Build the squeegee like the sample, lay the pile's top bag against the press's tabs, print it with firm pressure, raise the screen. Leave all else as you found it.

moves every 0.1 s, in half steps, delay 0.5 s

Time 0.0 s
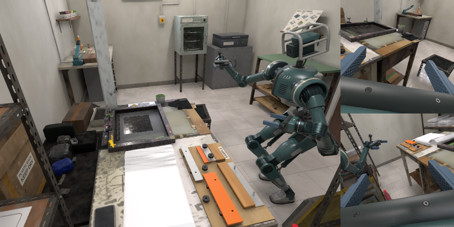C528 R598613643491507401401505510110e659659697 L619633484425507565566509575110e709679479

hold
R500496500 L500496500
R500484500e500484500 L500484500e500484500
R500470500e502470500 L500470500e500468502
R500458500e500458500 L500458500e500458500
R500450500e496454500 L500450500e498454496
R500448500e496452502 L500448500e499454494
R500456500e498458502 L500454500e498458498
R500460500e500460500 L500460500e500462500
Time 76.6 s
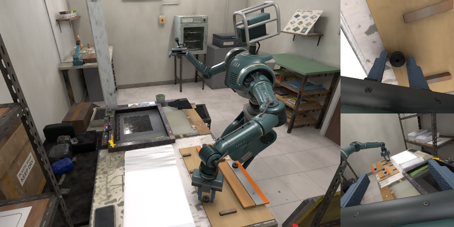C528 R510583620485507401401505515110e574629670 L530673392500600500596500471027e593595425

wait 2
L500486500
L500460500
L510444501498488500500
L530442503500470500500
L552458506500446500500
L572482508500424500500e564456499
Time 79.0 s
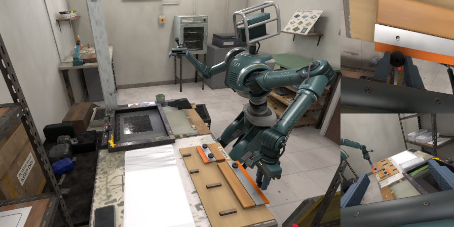C528 R510583620485507401401505515110e574629670 L586662399500600500475500597026e632560435

L490502497
L471504491
L461506488
L465508488
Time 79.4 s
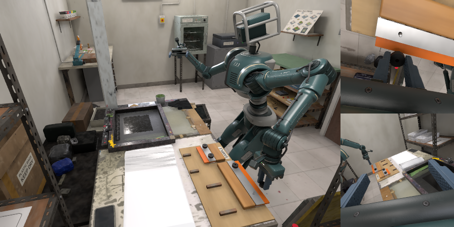C528 R510583620485507401401505515110e574629670 L586661399500600500473500596026e632560435

L477508493
L488512497
L496514500498514502500
L500512500500540500500
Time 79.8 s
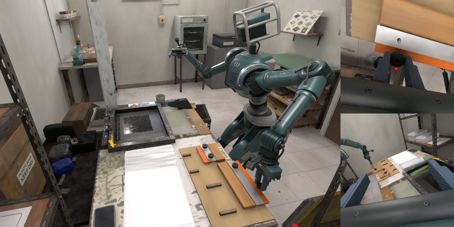C528 R510583620485507401401505515110e574629670 L580662397500600500474500596026e628562433

L500508500500560500500
L500508500500570500500e512518497
L500508500500558500500
L500508498500534500500
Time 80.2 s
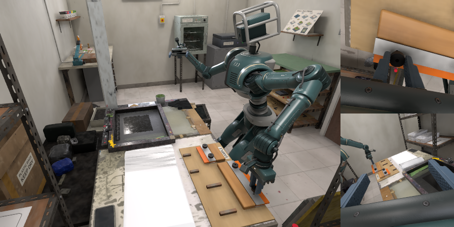C528 R510583620485507401401505515110e574629670 L578665396500600500478500597026e626564431

L500506500500542500500
L500504500500576500500
L500504500500602500500
L500504500500612498500
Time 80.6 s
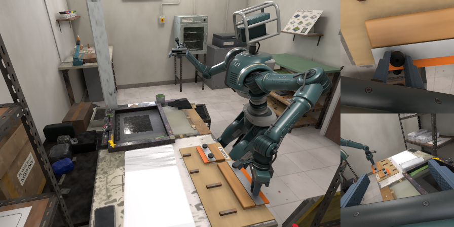C528 R510583620485507401401505515110e574629670 L578667396500600500526500596026e627567431

L500504500500612498500
L500504500500612500500e512518499
L502504500500612498500
L502502500500612498500
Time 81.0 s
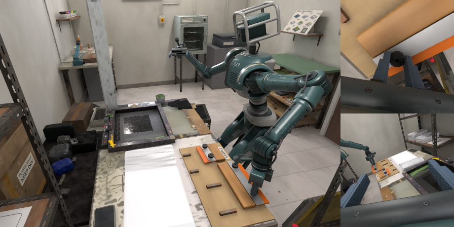C528 R510583620485507401401505515110e574629670 L578667396500600500577500564026e629569431

L502502498500612498500
L502502498500612498500
L502502498500612498500e508516499
L502502498500614498500
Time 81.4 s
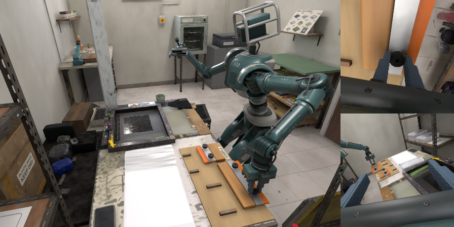C528 R510583620485507401401505515110e574630670 L578667396500600500599500484026e631572431

L502502498500612498500
L502502498500612498500
L500502498500614498500
L500502498500614500500e508514501
